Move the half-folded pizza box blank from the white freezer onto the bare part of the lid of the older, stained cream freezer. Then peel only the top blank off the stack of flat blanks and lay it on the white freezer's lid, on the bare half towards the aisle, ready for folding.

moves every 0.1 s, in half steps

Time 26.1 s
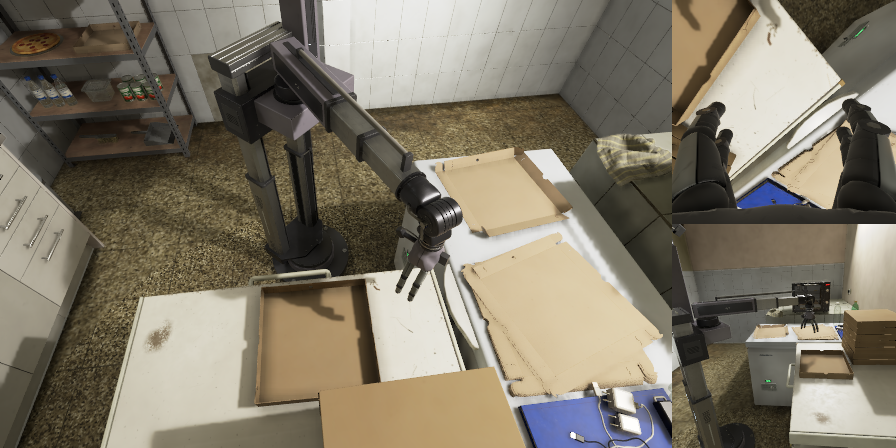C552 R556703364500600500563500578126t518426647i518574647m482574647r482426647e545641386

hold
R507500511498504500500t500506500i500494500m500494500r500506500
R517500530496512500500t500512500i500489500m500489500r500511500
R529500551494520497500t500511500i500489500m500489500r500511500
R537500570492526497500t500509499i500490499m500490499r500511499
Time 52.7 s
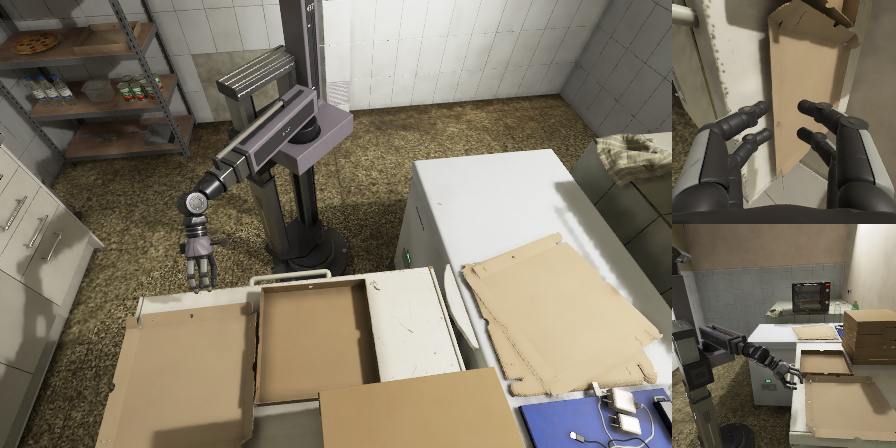C552 R405725368511567426510425434029t518476646i518522646m482522646r482478646e411684435

R607480479488492497500t500503501i500497501m500497501r500503501
R610482483488494497500t500502501i500501502m500500502r500499502
R608486487492496499500t500505499i500492498m500492498r500508498
R608492489496496500500t500514495i500479492m500479492r500521492
R609498491t500501499i500497499m500497499r500503499
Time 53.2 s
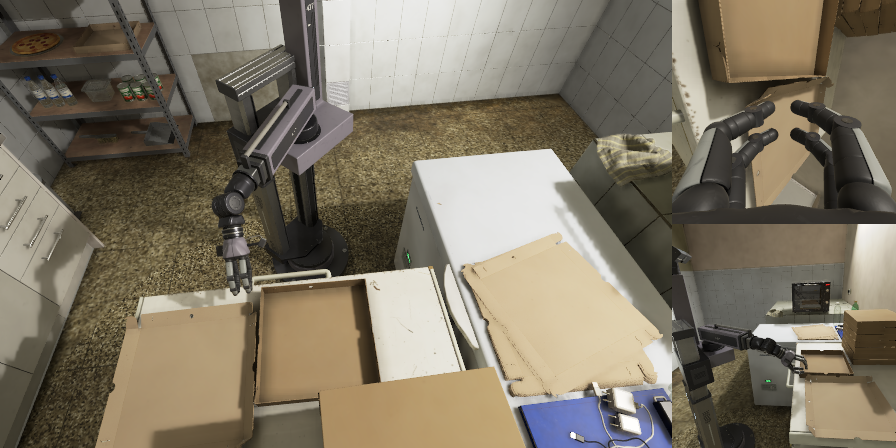C552 R435721364515561422512421441010t518485645i518512644m482511644r482488644e434684435

R607500495t500496502i500506503m500507503r500493503
R609500495500496500500t500493503m500511504r500489504
R611502495i500507502
R611502495500496498500
R611500497500496498500
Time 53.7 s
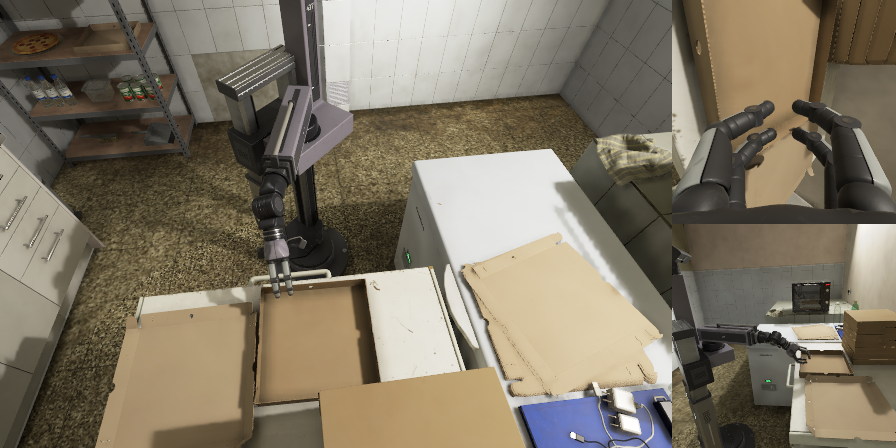C552 R465721362517561423513421440019t518482646i518517646m482517646r482483646e457684435

R611502499500496500500
R610502503500496500500
R610502509500496498500
R611502515500496498500
R611502519500496500500
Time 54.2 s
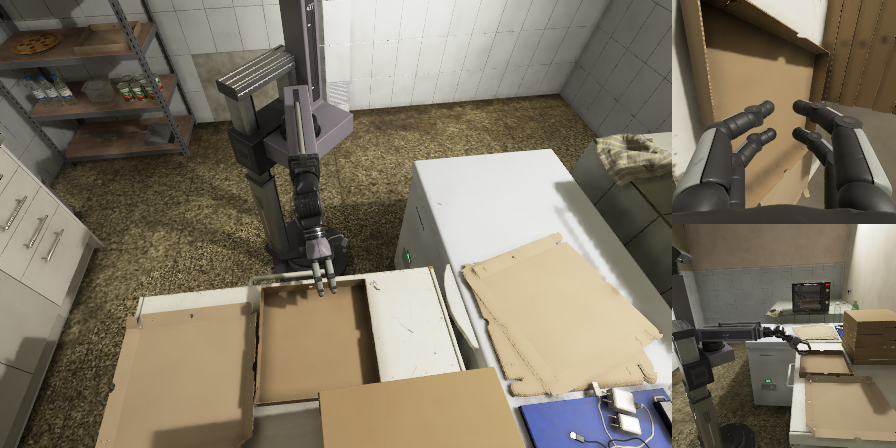C552 R496722364519562424515421440019t518482646i518518646m482518646r482482646e480684435

R606500523500496500500
R608500529500494500500
R603500533
R605500535502496498500
R603502535502496498500
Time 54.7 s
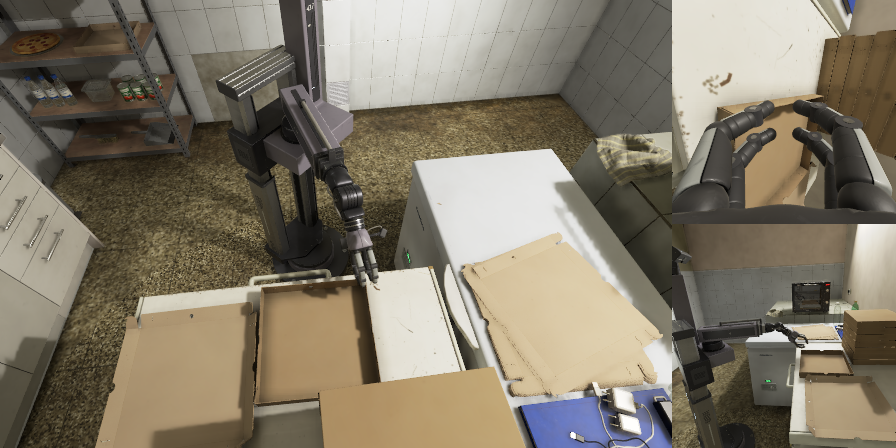C552 R525722372521562424517421441019t518482646i518518646m482518646r482482646e503684441

R603502535500496500500
R605502535500496500500
R605502535
R605500535502496500500
R607500535502494500500
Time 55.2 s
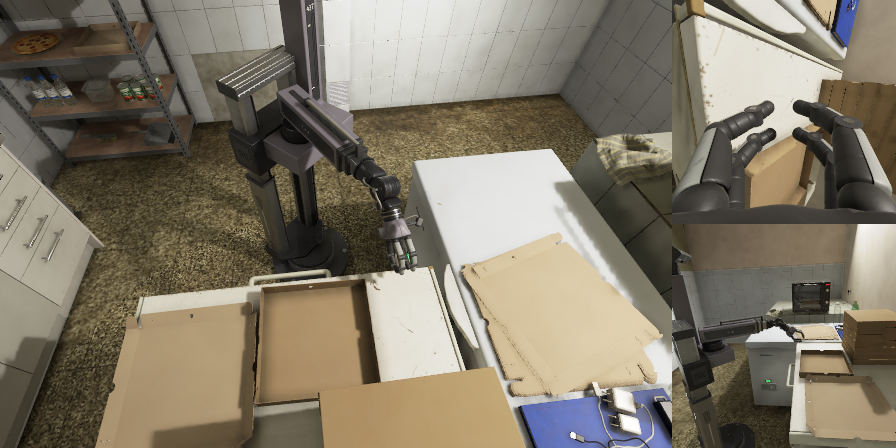C552 R554722381523562425519422441019t518482646i518518646m482518646r482482646e526684447

R605502533
R605502535500496498500
R605502535500496500500
R605502535500496500500
R603502533500496498500
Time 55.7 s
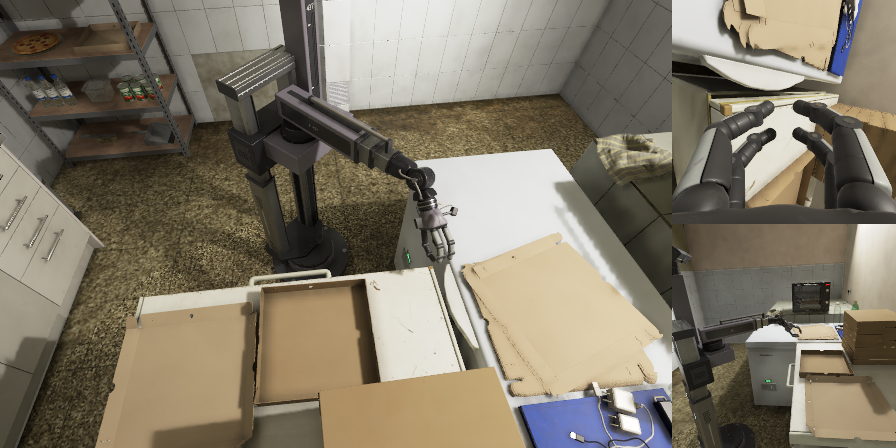C552 R583722391525563426521422441019t518482646i518518646m482518646r482482646e549684453

R605502535500496498500
R607502535500496500500
R605500535502496500500
R605500535502496500500
R605502535500496500500
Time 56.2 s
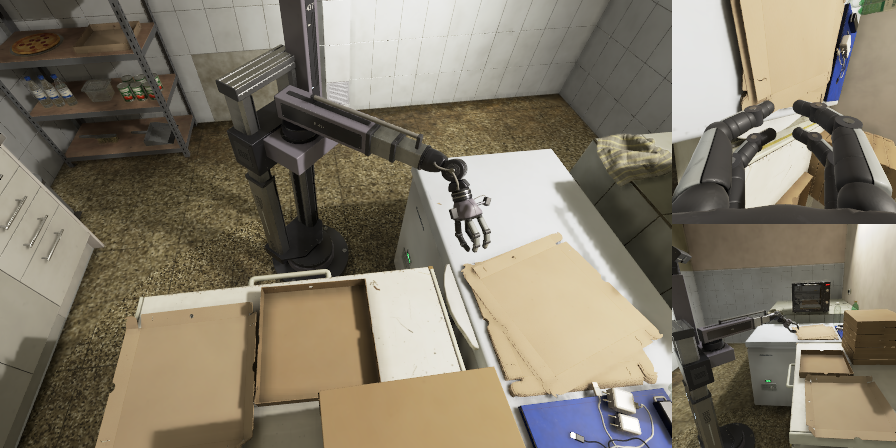C552 R612723400528563428523423441019t518482646i518518646m482518646r482482646e574684459

R607502535500496500500
R605502535
R599500532502496500500
R589500529
R570500521500496498500
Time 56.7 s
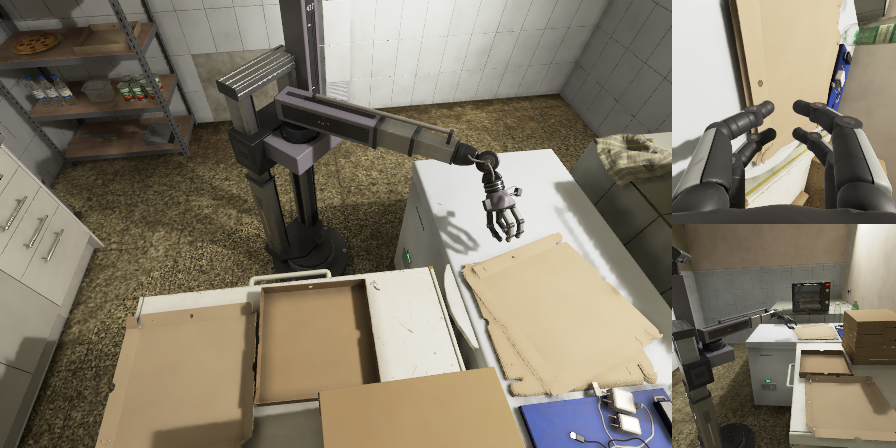C552 R640723409529564429525423441019t518482646i518518646m482518646r482482646e599684464

R551500515
R523500508
R508500503
hold
hold
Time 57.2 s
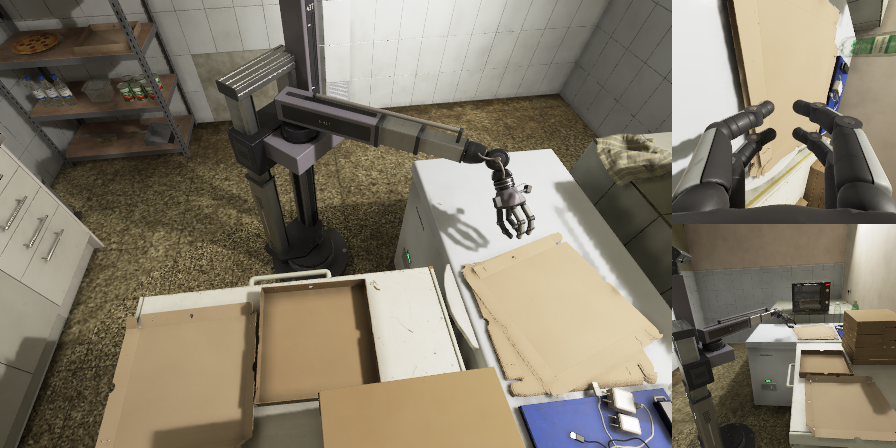C552 R647723411531563429525423442019t518482646i518518646m482518646r482482646e605684466

R500502500
R500510500e500510500
R500526500e500526500
R500542500e500538498
R500552500e502544498
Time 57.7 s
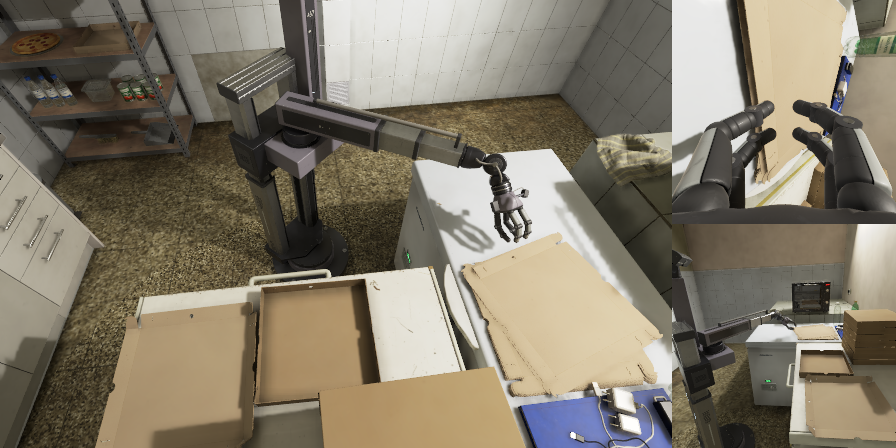C552 R647729411531564429525423442019t518482646i518518646m482518646r482482646e605689466

R500554500e502544496
R500552500e502544498
R500542500498500500500e500544502
R500526500e500530504
hold
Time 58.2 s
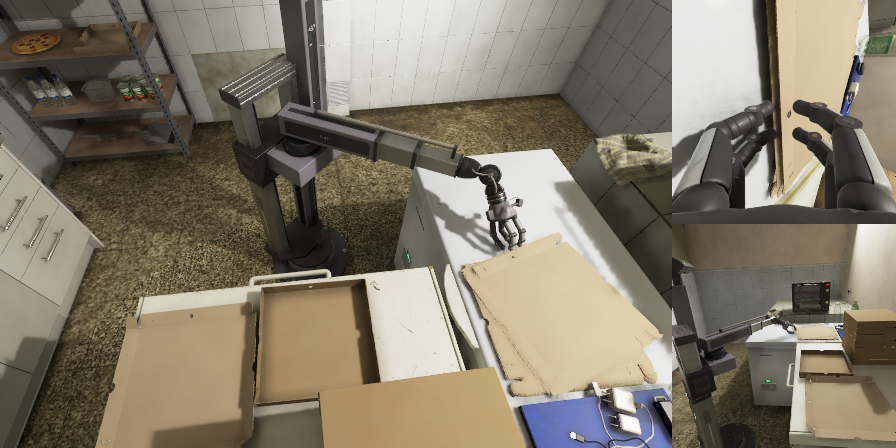C552 R647740411531563429525423442019t518482646i518518646m482518646r482482646e605701466

hold
hold
hold
hold
R500504498502500500500
R502508496504500502500
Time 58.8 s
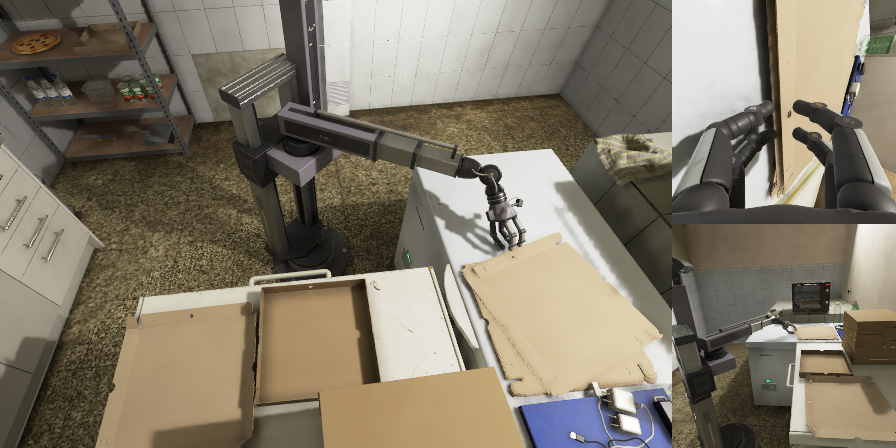C552 R647740411530564430525423441019t518482646i518518646m482518646r482482646e605700465

R503510494506500503500
R500510496506500503500
R500508498506500503500
R500508500506500503500
R500508500
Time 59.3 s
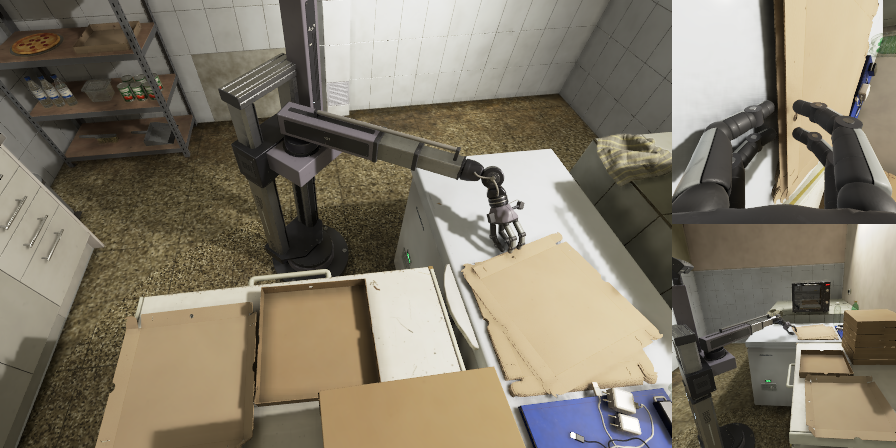C552 R647742411529568433527427437019t518482646i518518646m482518646r482482646e607700463

R500506498504500502500
R500506498504500502500
R500506498504500500500
R500500500500500500500
Rr500497501
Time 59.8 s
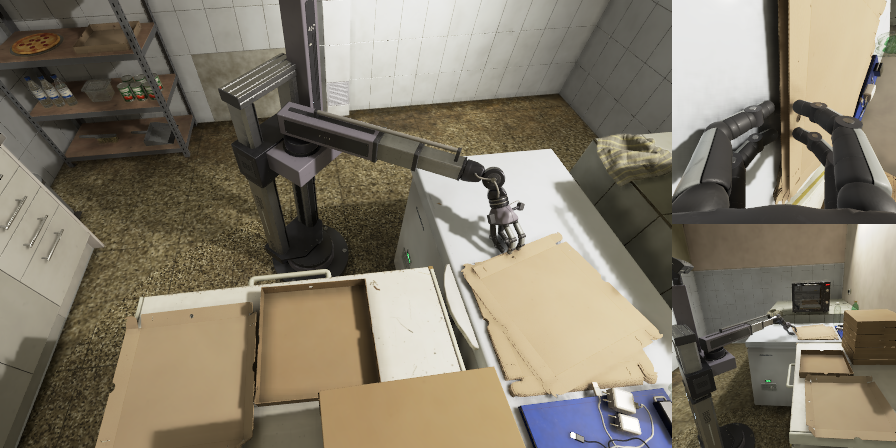C552 R647743410528570434528429436019t518482646i518518646m482518646r482484646e607700462

hold
Rr500496501
hold
Rr500496501
R500498500498500500500
R502492498494500497500r500496501
R503486494492500495500r500496501
R503484492490500495500r500499500
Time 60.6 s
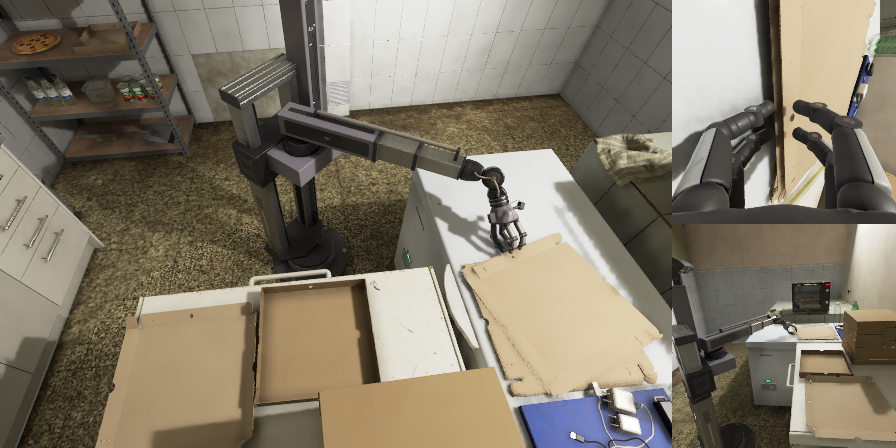C552 R647741409529566431527425439019t518482646i518518646m482518646r482480647e607700463

R505484492490500495500r500502500
R505490490
R505496488
R505498486
R505498488
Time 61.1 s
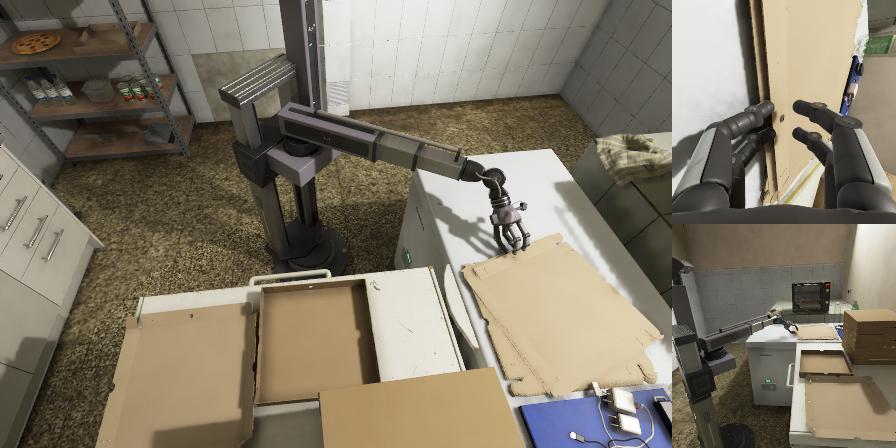C552 R649739407531563429525423442020t518482646i518518646m482518646r482482647e608700462

R505494490496500498500
R503490490494500497500r500501499
R503490492494500497500
R503490492494500497500
R503488492492500497500
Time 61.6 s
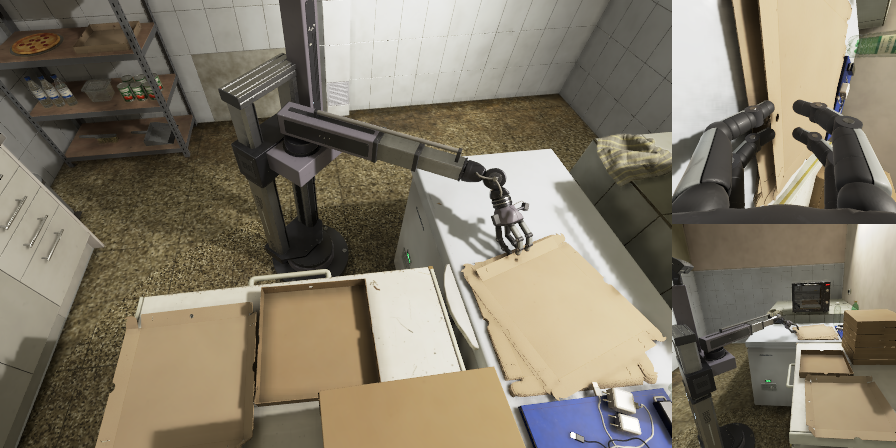C552 R650737405532559426523420445019t518482646i518518646m482518646r482481646e608700461

R503488490492500497500
R503490490494500497500r500502500
R503490490494500499500t500499501
R503492488494500499500
R503494486
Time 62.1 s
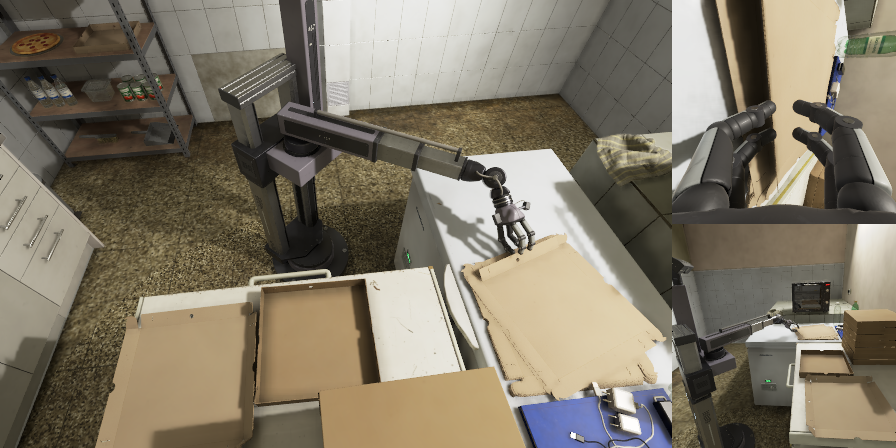C552 R650734403533555423522417449017t518485646i518518646m482518646r482483646e608700462

R505498486t500497501
R506500484t500495501r500499501
Rt500497501
Rt499500500
Rt500501500
hold
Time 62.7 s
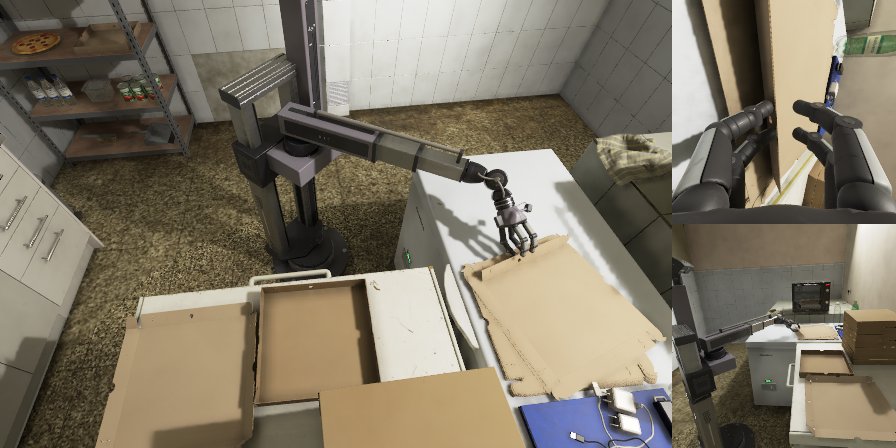C552 R651734401533555423522416450020t518481647i518518646m482518646r482483647e609700460

hold
R500504500502500500500
R500512500506500503500
R502516498508500503500
R502516496510500503500t500504500i500498500m500497500r500503500
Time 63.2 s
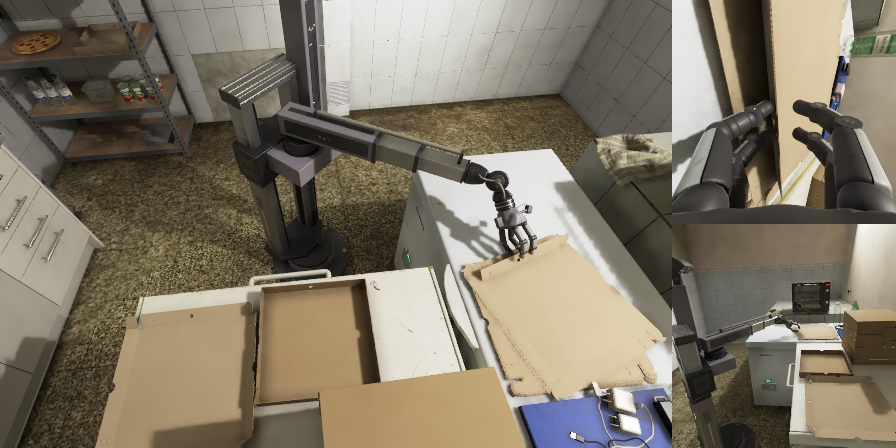C552 R651737401532559426523419446020t518481647i518518646m482518646r482483647e609700458

R503514494508500503500t500506500i500496500m500495500r500505500
R500514496508500503500t500506500i500496500
R500510498506500503500t500506500i500496500m500495500r500505500
R500508500504500502500t500506500i500496500m500495500r500505500
R498506502504500502500t500501500i500496500m500495500r500505500
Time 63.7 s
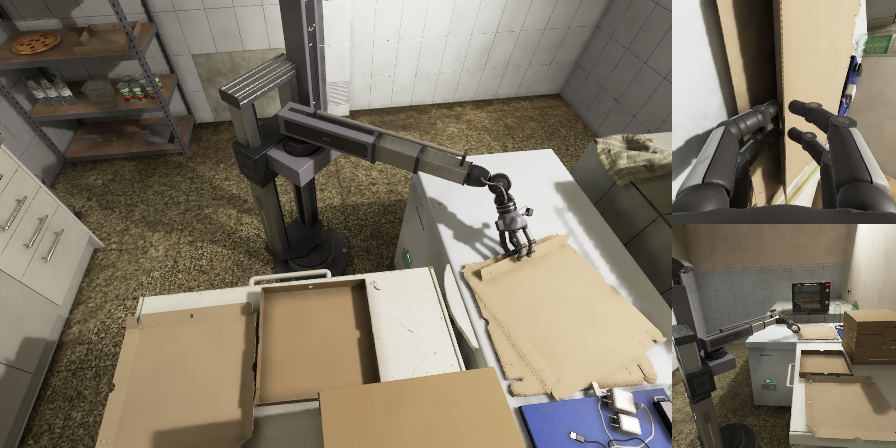C552 R651740401531564429525423442006t518491647i518512646m482511647r482489647e611700456

R498506502i500495500m500495500r500505500
R498502502i500495500m500495500r500505500
R500500502i500495500m500495500r500505500
R500500502500500500500i500495500m500499500r500501500
Rt500505498i500496498m500494497r500507497
